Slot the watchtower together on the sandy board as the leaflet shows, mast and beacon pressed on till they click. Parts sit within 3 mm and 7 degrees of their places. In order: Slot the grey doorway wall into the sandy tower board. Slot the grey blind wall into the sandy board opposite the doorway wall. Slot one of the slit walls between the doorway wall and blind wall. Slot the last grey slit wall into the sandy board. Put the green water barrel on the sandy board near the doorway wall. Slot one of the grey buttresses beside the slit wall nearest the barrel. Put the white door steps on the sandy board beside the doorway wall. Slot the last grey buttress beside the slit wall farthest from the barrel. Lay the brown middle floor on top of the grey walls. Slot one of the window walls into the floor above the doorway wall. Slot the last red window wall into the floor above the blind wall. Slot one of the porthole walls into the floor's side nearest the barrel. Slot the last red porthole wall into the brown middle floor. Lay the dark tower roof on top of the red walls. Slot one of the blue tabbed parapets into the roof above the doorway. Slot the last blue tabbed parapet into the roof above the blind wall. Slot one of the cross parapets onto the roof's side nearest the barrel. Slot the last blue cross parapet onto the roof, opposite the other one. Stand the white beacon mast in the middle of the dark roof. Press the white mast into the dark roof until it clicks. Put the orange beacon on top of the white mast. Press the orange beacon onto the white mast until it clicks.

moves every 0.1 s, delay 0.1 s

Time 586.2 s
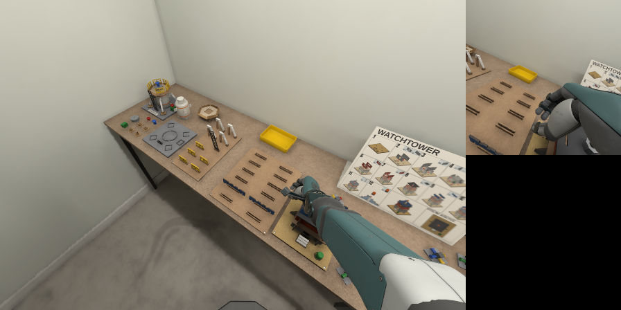C550 R549645329471592527562497578014t515532624i524562626m507561625e536539225 E591550

R459534508503498506500
R460533508503498506500
R467531507502499506500
R475528505502499504500
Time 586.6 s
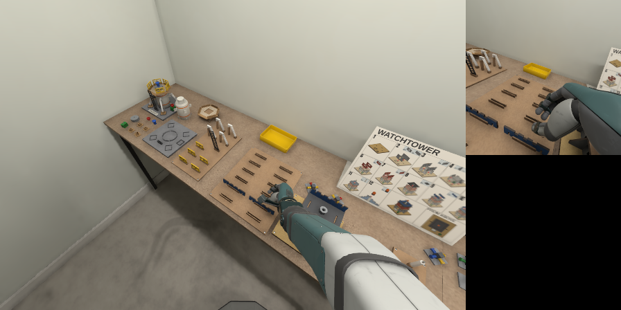C550 R532659333462588529560499580014t515532624i524562626m507561625e533545236 E591550

R486521502
R495514500500500501500
R499507500
hold
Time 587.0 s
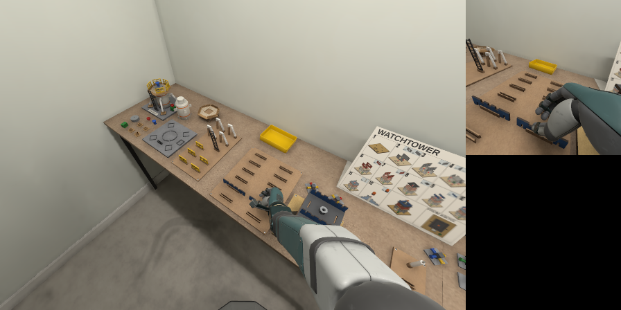C550 R527668334460586530560500580014t515532624i524562626m507561625e531551244 E591550

hold
hold
R500508500
R500517500
R500519500
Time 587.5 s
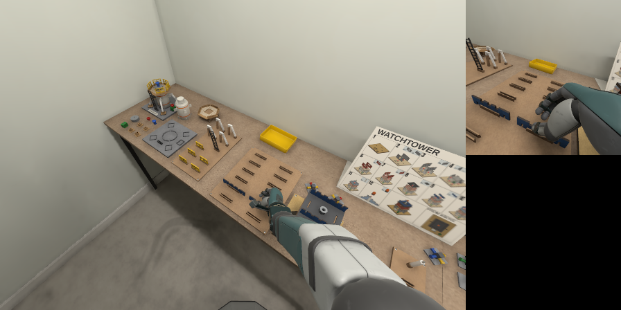C550 R527670334460586530560500580014t515532624i524562626m507561625e531553246 E591550

R500515500501500500500
R500509499
hold
R500500500
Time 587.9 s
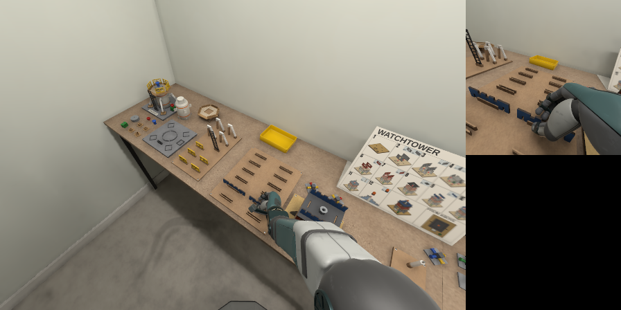C550 R527675334460586530560500580014t515532624i524562626m507561625e531556249 E591550

Rt500504500i500495500m500495500
hold
Rt500504500i500494500m500495500
Rt500504500i500494500m500495500
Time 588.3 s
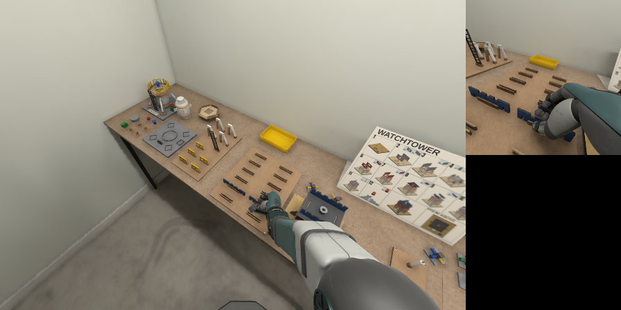C550 R527675334460586531560500580006t515535624i524557626m507557625e531556249 E591550

Ri500494500m500495500
Rt500504500i500495499m500499499
Rt500503499i499497499m500497499
Rt501512496i498494497m499494497
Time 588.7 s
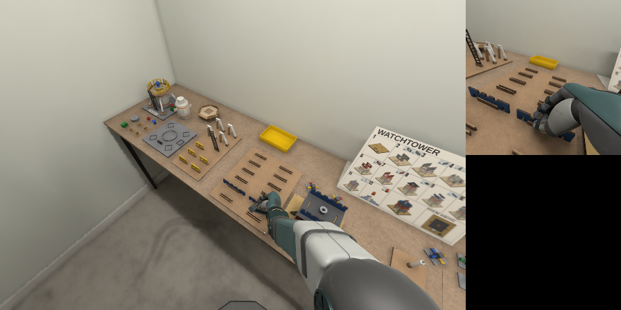C550 R527675334460586531560500580002t515537625i525553626m507554625e531555249 E591550

Rt502516493i497492496m499492496
Rt502516493i498491496m499491495
Rt502517493i497490496m499491495
Rt502519492i497488495m499490494
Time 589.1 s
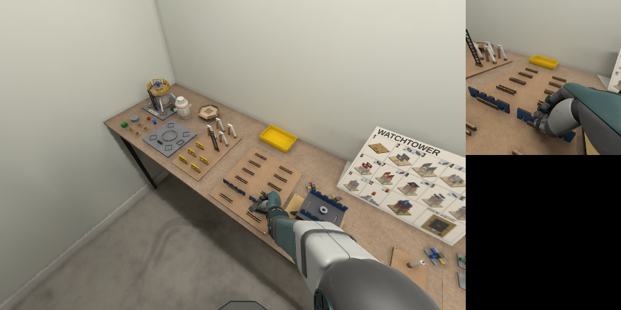C550 R527675334460586531560500580000t516539623i524553625m507554625e531556249 E591550

Rm499489495
hold
Rt502519492
R499499499
R499491499
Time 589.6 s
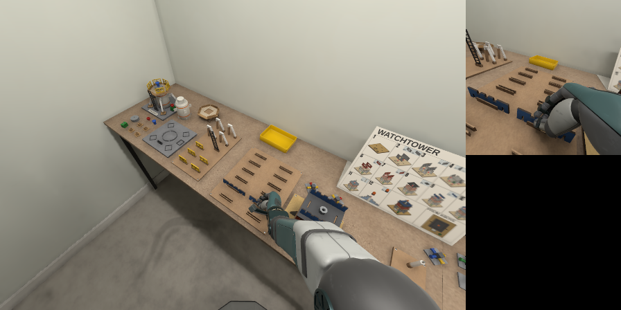C550 R527675334460586531560500580000t516540623i524553625m507553625e531556249 E591550

R499480499
R499466499t501517493i498490496m499492495
R501456500t501513495i498492497m499494496
R510452500500502500500
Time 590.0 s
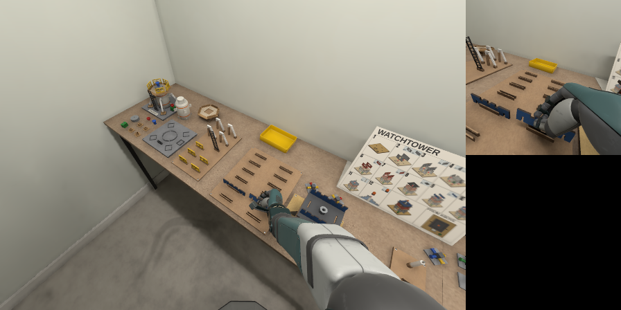C550 R527667334460586531560500580000t515539623i524553625m507553625e531551243 E591550

R520453499500504500500
R531457498500506500500
R538461499500507500500
R544466499500508500500
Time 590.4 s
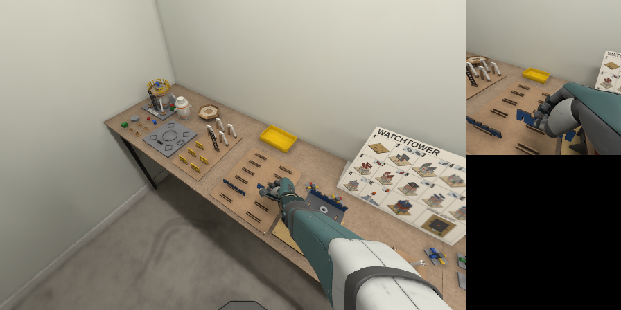C550 R535647333461586533564500577000t515539623i523553626m507553625e532541230 E591550

R547470498500509499500
R550475497501509499500
R552480497501509499500
R554486497500510499500t501515494i498490496m499492496
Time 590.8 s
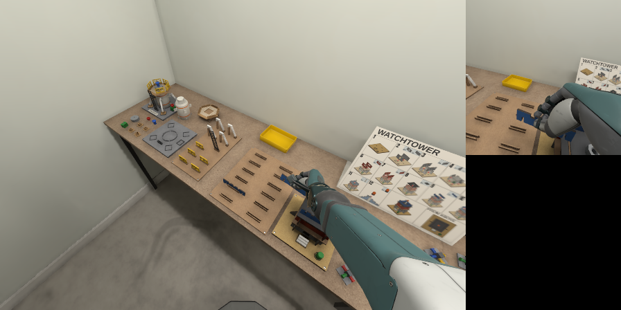C550 R554634333466586538574499568000t515539623i523553626m507553625e536538223 E591550

R556490497500510499500t501514495i498491497m499493497
R556495496500510499500t501515494i498490496m499492496
R556498495500509499500t502518493i498490496m499491496
R557499495501509499500t502520492i497489495m499490495
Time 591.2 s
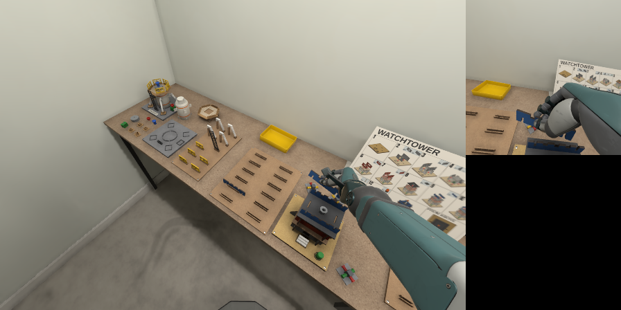C550 R581629332474586543584498555000t515539623i524552626m506553625e543539223 E591550

R557498495501509499500
R557498494500509499500
R557498494500509499500t503520492
R556498494501508499500
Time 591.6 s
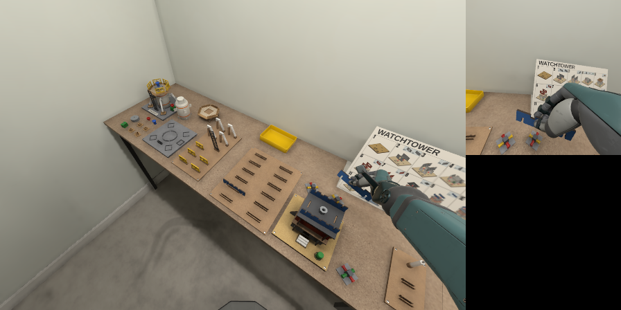C550 R602628331480586546589497545000t515539623i523552625m506553625e549542225 E591550

R553498494501508499500
R543498494500506499500
R530499495500504499500t502517493m500491495
R515499497t502516494i499491496m500492496
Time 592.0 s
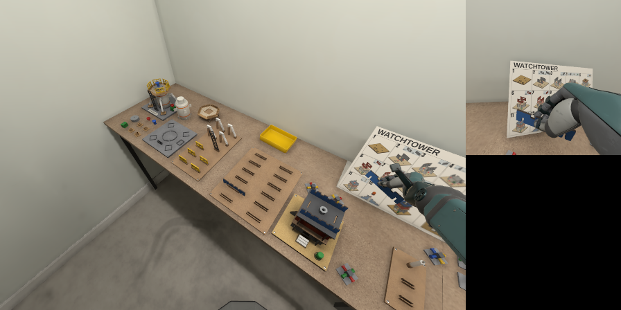C550 R623628329486586548594496535000t515540623i523553625m506553625e557546227 E591550

Rt502513496i499492497m500493497
R501500499t502513495
Rm499493496
hold
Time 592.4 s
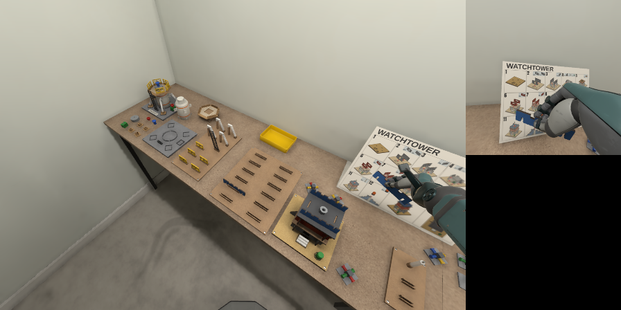C550 R627628328487586549594496533000t515539624i524552625m507553625e559547228 E591550

hold
B500500497
B500500489
B500500477
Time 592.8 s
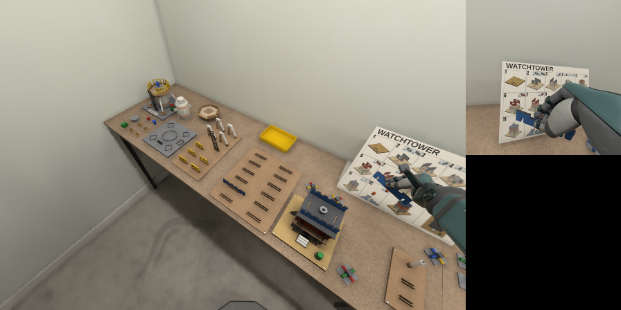C550 R627628328487586549594495533000t515539624i524552625m506553625e559547227 E591550

R501500499 B500500465
R501500498 B500500454
B500500444
R501499499 B500500436
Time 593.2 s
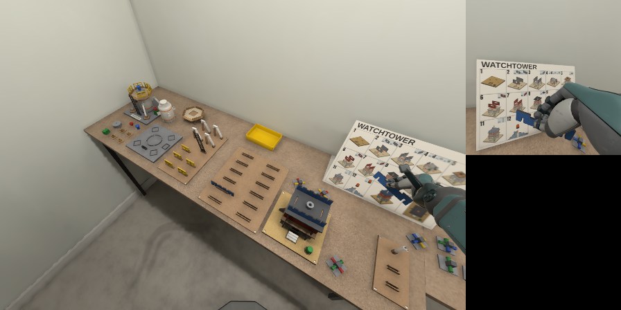C550 R628628328487586549594495533000t515539624i524552625m506553625e560547226 E591550

B500500430
B500500425
B500500423
B500500423
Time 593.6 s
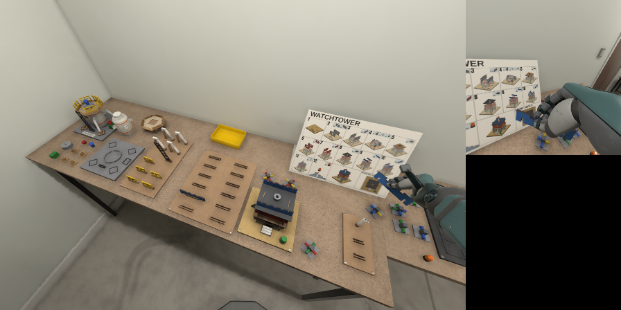C550 R628628328487586549594495533000t515539624i524552625m506553625e560547226 E591550

B500500425
B500500428
B500500432
B500500440
